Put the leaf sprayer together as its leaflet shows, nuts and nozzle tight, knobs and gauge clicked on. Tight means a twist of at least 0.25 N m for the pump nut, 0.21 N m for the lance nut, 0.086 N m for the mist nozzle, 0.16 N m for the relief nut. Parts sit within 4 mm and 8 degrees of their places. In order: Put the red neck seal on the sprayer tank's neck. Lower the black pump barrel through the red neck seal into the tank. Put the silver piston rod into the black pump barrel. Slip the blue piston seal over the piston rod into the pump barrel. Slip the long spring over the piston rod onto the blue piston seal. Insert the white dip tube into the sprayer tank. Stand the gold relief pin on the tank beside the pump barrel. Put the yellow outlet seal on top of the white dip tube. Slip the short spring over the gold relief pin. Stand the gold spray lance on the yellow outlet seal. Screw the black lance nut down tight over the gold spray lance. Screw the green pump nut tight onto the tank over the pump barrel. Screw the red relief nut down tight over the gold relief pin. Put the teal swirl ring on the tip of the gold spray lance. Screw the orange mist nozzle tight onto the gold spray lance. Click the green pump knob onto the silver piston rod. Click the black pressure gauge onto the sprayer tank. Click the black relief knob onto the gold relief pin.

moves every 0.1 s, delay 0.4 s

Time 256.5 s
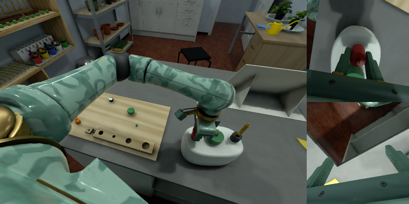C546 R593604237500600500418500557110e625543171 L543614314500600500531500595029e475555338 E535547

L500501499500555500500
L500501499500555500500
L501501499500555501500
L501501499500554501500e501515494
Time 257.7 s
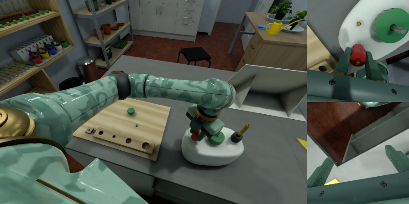C546 R593604237499600500418500557110e625543171 L542615314500600500536500407029e474571333 E535547

L500499499501531500500
L500499500500511500500
hold
hold
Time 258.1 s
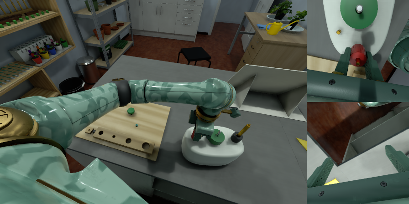C546 R593604237500600500418500557110e625543171 L542615314500600500457500409029e474576329 E535547

L500499499501500500510
hold
hold
hold
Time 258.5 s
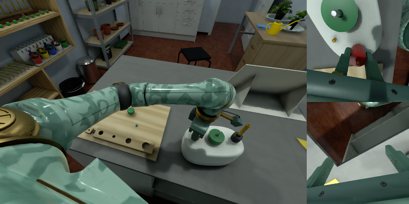C546 R593604237500600500418500557110e625543171 L542615314500600499441499419029e474577329 E535547

L500500500500499500500
L500499500500492500500
L499497500500482500500
L499497500500466500500
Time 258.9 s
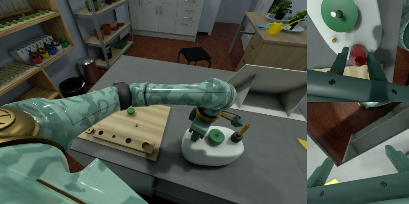C546 R593604237500600500418500557110e625543171 L542615314500600500441500419039e474577329 E535547

L500499500500453499500
L500500500500448499500e499490506
L499500499500446500500
L499500499500446500500
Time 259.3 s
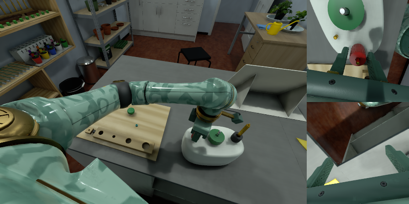C546 R593604237500600500418500557110e625543171 L542614314500600500467500406039e474574331 E535547

L499499500500446499500e499489505
L499499500500446499500
L499499500500447500500
L500500500500447500500
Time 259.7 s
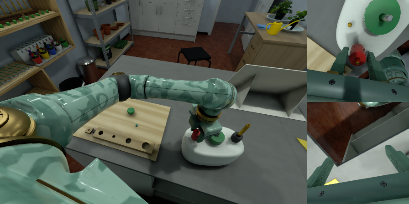C546 R593604237499600500418500557110e625543171 L543614313500600501545501411039e474568333 E535547

L500500500500447500500e500490503
L499499500500445500500
L499499500500446499500
L500500499500446499500
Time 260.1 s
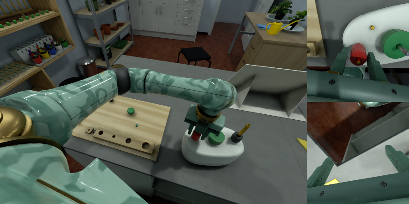C546 R593604237500600500418500557110e625543171 L543614314500600501596500471039e474563335 E535547

L500500499500446500500
L499499500500446500500e501490502
L499499500500446500500
L500500500500446499500
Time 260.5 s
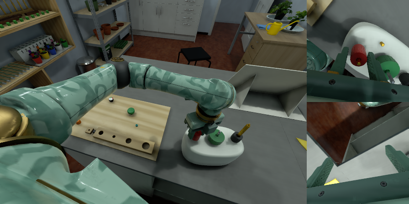C546 R593604237500600500418500557110e625543171 L543614314500600501586500550039e474558337 E535547

L500500500500447499500
L499499500500446500500
L499499500500446500500
L499500499500446500500
